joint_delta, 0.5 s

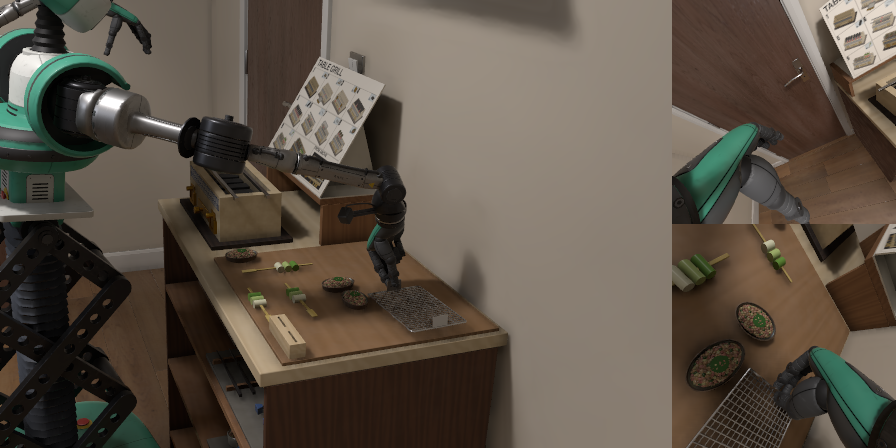R joints 85 56 -98 41 116 -65 -108, 561 -540 858, 18 -41 -90, 16 91 -38, 0, tips 15 39 124, 23 52 126, 6 51 124, -10 40 60, -21 40 54. L joints 78 111 -45 108 104 -78 3, 364 497 1188, 0 0 -100, -100 0 0, 96, tips 15 12 123, 21 -106 124, 4 -106 125, -13 -107 122, -28 -104 102. Torso joints 274. Base. Camera -363 -1726 1525, 51 79 -34, 84 -53 5

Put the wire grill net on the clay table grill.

R633634477848383476750500t502518493i498490496m500494497r500501496l500501498 L500499501499500499500500 B500500500
